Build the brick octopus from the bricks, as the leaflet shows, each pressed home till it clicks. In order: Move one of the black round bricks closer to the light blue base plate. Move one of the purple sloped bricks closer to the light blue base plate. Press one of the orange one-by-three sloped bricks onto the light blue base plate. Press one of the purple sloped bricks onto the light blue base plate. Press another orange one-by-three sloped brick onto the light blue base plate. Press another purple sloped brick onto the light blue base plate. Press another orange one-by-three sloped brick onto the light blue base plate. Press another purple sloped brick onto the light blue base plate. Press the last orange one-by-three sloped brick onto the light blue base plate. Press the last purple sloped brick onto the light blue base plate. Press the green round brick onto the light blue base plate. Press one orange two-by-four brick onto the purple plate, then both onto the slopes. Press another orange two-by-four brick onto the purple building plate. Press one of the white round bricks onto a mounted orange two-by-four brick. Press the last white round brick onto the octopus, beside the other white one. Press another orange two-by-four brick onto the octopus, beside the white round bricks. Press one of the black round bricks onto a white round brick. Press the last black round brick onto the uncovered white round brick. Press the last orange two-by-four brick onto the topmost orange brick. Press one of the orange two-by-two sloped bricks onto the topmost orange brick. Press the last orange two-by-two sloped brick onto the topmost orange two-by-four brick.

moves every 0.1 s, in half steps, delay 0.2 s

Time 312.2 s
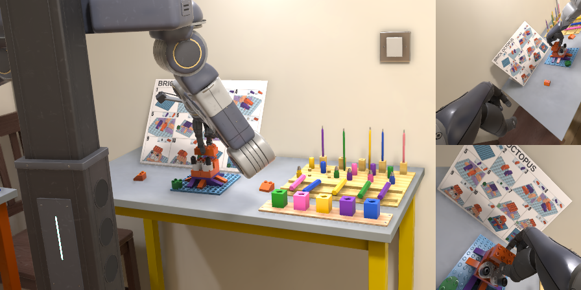C515 R484618682500600500539500592015t515526624i516567626m506545563r490543556l478542551e515600599 L372567703500600500423500436012t515472624i516433626m506457574r490460566l479461559e312564641

R499510496
R499506498
R502504499
R502502499500498500500
R502500499500496500500
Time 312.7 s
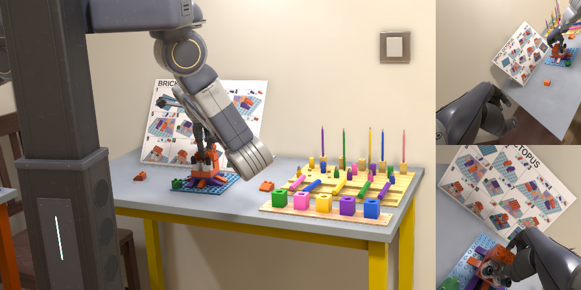C515 R483621682500600500539500592015t515526624i516567626m506545563r490543556l478542551e513601597 L372567703500600500423500436012t515472624i516433626m506457574r490460566l479461559e312564641

R504500499500500500500
R503500497500504500500
R500500496
R500500494
R498500494
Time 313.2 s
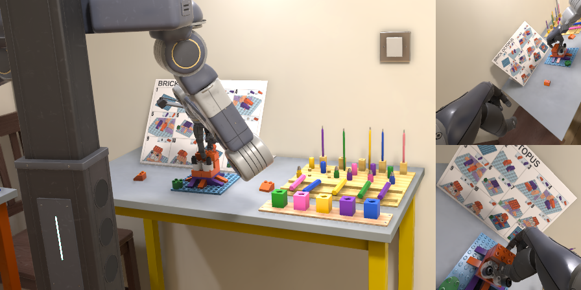C515 R484622682500600500540500592015t515526624i516567626m506545563r490543556l478542551e514601597 L372567703500600500423500436012t515472624i516433626m506457574r490460566l479461559e312564641

R497502497501496502500
R497502499
R498500501
R501502504500502500500
R505502502500506500500
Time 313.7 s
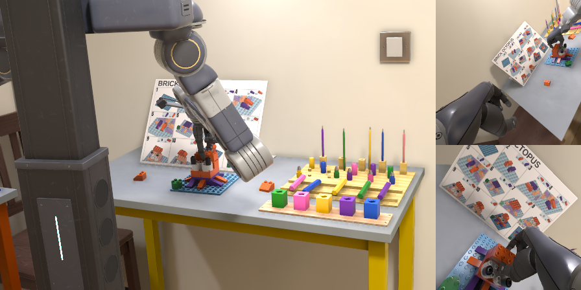C515 R483622682500600500538500592015t515526624i515567626m506545563r490543556l478542551e513601596 L372567703500600500423500436012t515472624i516433626m506457574r490460566l479461559e312564641

R506502498
R507502495500498500500
R506502493500496500500
R502502493500496500500
hold
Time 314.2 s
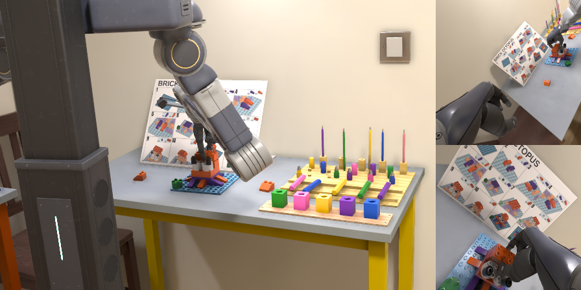C515 R484622682500600500539500592015t516526624i516567626m506545563r490543556l478542551e513601597 L372567703500600500423500436012t515472624i516433626m506457574r490460566l479461559e312564641

R497502499500502500500
R498504501
hold
hold
Rt504528490i504472489r500500501
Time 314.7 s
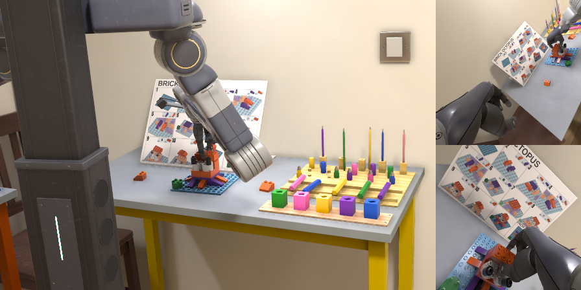C515 R484622682500600500539500592015t515526624i515567626m506545563r490543556l478542551e513601596 L372567703500600500423500436012t515472624i516433626m506457574r490460566l479461559e312564641

Rt505538484i506463483
R502508499t506538483i508463482e504496499
R501514497t506539483i508462482r500500499e503498497
R501520497
R502524499t505538483
R502524499
R502528499
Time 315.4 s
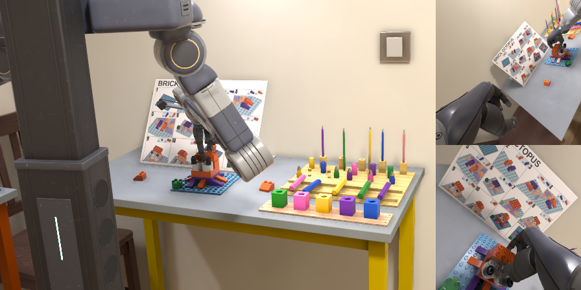C515 R483623682500600501539499592014t515527624i515567625m506545563r490543556l478542551e514601596 L372567702500600500423501436012t515472624i516433626m506457574r490460566l479461559e312564641

R502528499
hold
hold
R502516499
R502506499t503529489i505470488
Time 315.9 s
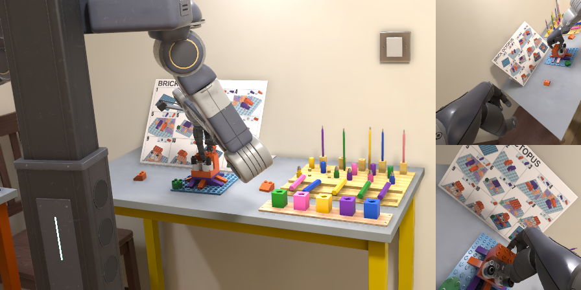C515 R483623682500600502539499592013t515527624i515567625m506545563r490543556l478542551e513601595 L371567702500600501423501436012t515472624i516433626m506457574r490460566l479461559e312564641

R502504499t501510498i502489498
Rt499500500i499501500
Rt498498500i497502500
Rt499498499i499503499
Rt500496500i500503500
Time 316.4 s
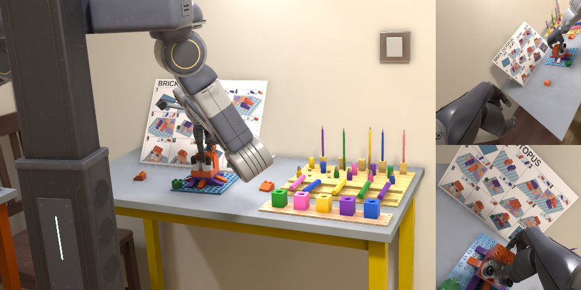C515 R483623682500600500539500592016t515525624i516569626m506545563r490543556l478542551e513601596 L372567703500600500423500436012t515472624i516433626m506457574r490460566l479461559e312564642

Rt500493500i500506499m500499505r500498504l501498502
Rt500492501i500504500m500499506r500499504l501497503
Rt500492501m500500506r500498507l500499504
Rm500500506l500499503
Rt500501500i500499500m500499505r500500504
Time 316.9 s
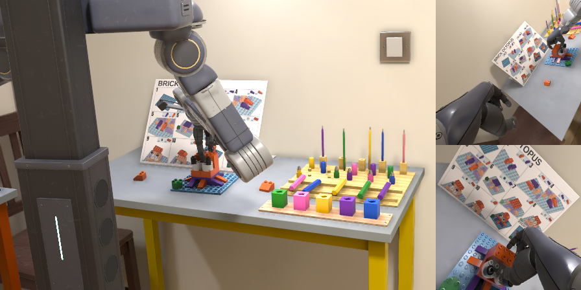C515 R484623682500600500539500592025t515519624i515575625m506544568r490541559l479539554e513601596 L372567703500600500423500436012t515472624i516433626m506457574r490460566l479461559e312564641

R501494497t500503500r500500502l500500502
R501488497m500500502r500500502l500500502
R499480498
R502474499r500500501l501500502
R502470499
